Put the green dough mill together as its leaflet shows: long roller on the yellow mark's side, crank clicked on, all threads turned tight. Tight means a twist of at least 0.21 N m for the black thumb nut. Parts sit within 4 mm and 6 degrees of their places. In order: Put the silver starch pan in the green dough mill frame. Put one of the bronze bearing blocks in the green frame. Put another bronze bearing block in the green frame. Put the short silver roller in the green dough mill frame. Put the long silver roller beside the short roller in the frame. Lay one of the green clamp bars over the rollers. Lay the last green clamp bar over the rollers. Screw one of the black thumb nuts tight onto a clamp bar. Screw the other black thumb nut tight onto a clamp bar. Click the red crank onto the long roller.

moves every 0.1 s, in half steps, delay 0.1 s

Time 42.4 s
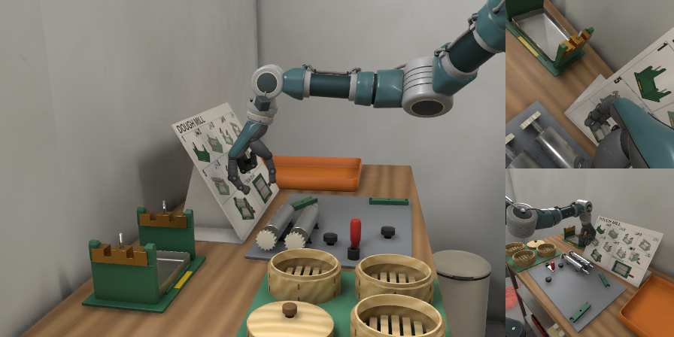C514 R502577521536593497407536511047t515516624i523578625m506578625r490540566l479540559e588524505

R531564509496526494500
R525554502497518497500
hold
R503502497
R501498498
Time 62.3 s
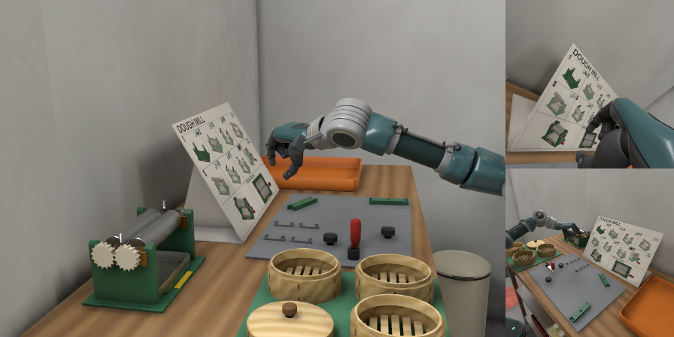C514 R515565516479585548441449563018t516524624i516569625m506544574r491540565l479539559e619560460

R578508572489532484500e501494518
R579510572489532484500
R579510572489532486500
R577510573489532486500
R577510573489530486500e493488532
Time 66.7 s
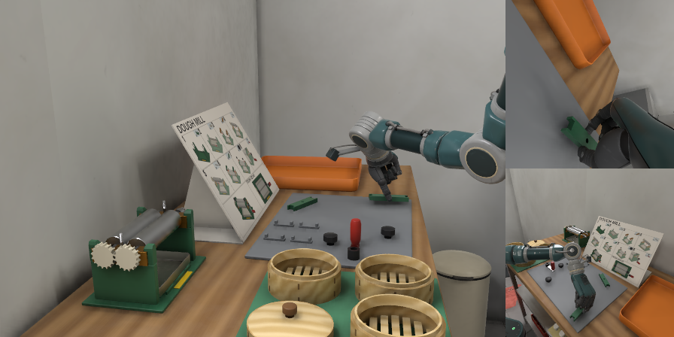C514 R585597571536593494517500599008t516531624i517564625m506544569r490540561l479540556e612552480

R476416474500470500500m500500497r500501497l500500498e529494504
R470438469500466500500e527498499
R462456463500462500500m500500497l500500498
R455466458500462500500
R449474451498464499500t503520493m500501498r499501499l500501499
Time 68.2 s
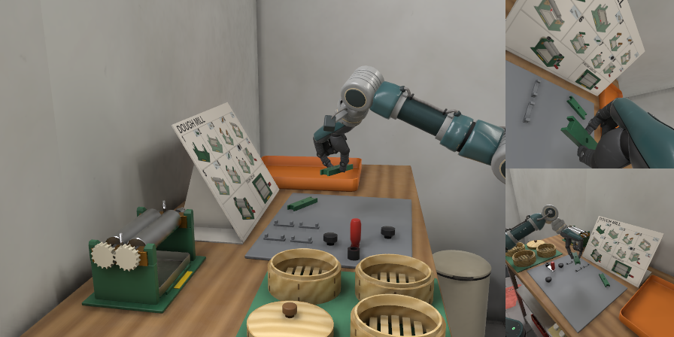C514 R545570535525593527427499569009t516531624i517564625m506545563r490542556l478542551e623553475

R436490441499462502500
R436490441499462502500t503520493i501480493r500501500
R436490441500464500500
R437492439500464500500
R437492439499462502500
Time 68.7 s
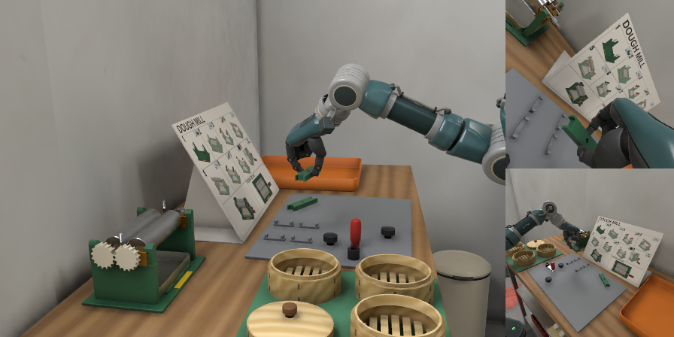C514 R527568519514593534408499539009t517531624i515564625m506545563r490543556l478542551e618552478

R436490441497462501500
R438490442500464500500
R438490442500464500500
R438490442499462502500
R438490442499462502500
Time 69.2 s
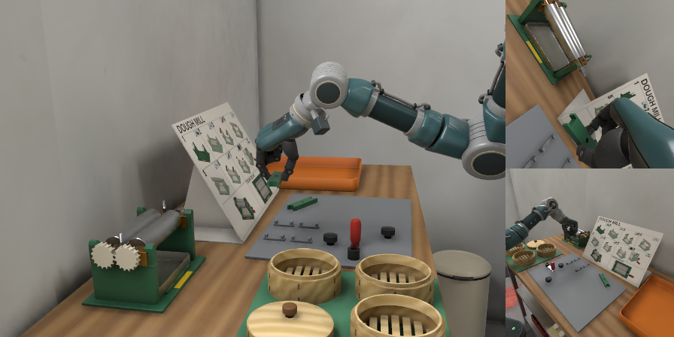C514 R509566504502593537400500506009t518531624i515564625m506545563r490543556l478542551e609550483

R439490440500462500500
R438490442500462500500
R438490442497464501500
R438490442497464501500t500520493
R438490442499462502500
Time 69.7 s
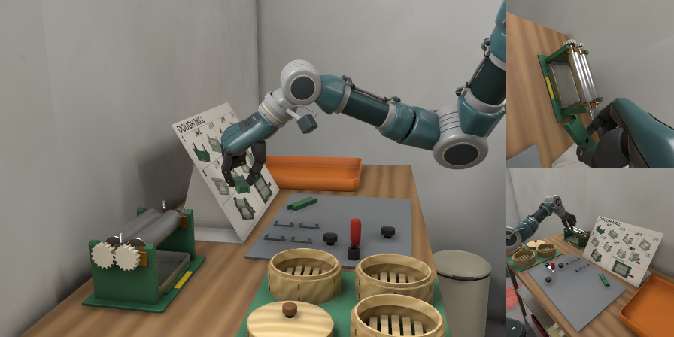C514 R491565488489593536404500471009t518531624i515564625m506545563r490543556l478542551e596546487

R438490442499462502500
R438490442499462502500
R437488444499462502500
R438488442499462502500
R438488442499464502500
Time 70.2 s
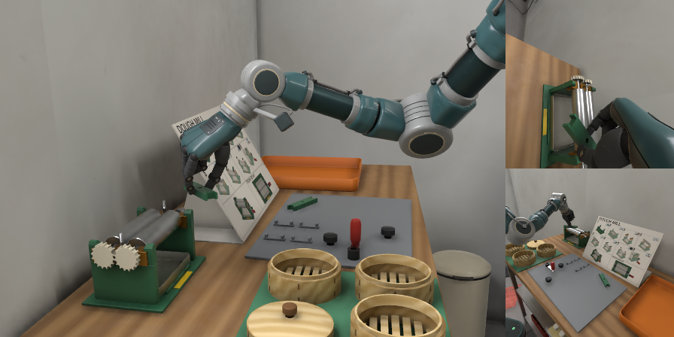C514 R473563472477593530421500439009t518531624i515564625m506545563r490543556l478542551e579540488

R438490442498464499500t499520493
R437490444498462499500
R439490445499462502500
R443496446499462502500
R449504451499462502500
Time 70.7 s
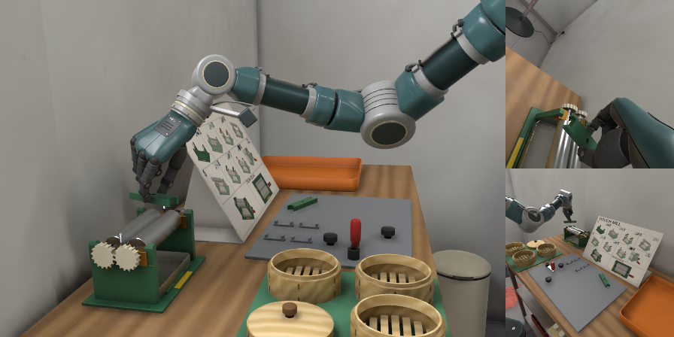C514 R455561457469593520446500416009t516531624i515564625m506545563r490543556l478542551e559533480

R461522461499464502500
R473544473499464502500
R486544483499472502500
R495520491
hold
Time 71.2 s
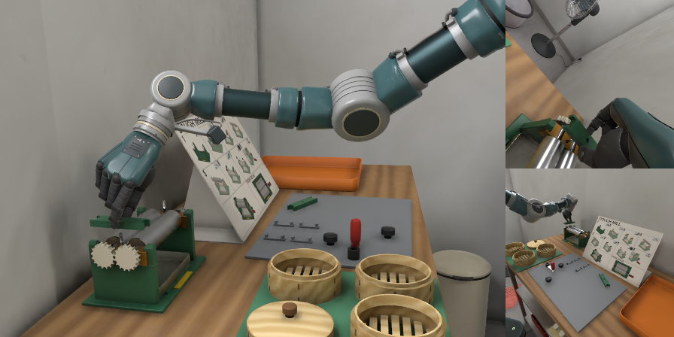C514 R444569448463593509476499403009t516531624i515564625m506545563r490543556l478542551e546528469

hold
hold
hold
hold
R505496498
hold
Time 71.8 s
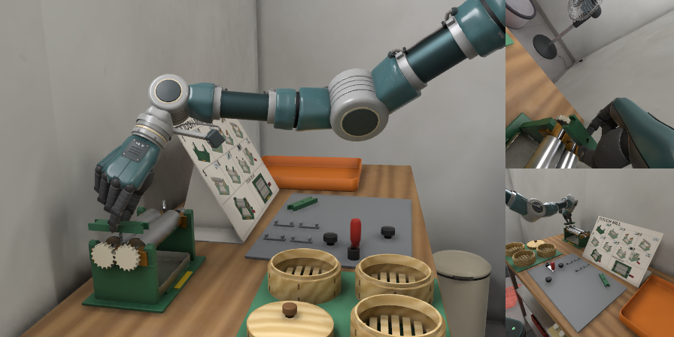C514 R443569448463592508477499403009t516531624i515564625m506545563r490543556l478542551e546527468

R507496499
hold
hold
R504506500500494500500
R504514500501490503500
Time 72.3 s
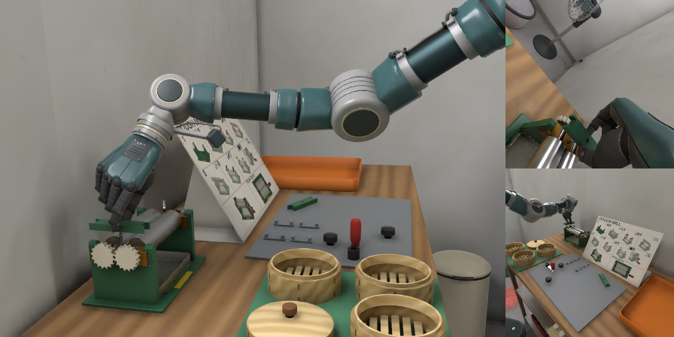C514 R444569447463592508477499403009t516531624i515564625m506545563r490543556l478542551e546528469

R504520500
R504522500
R505522498
R503520497t500515495i503484495
R503514499t500505499i501494499
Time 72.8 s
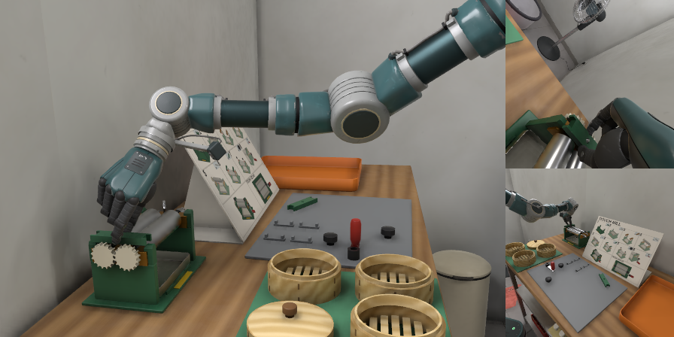C514 R444575448461592507481499402009t516531624i515564625m506545563r490543556l478542551e546528467

Rt500499500i500501500
R503504499
Rt500498500i500501499
Rt500497500i500502499
Rt500493501i500504500m500500502r500499501l500499501
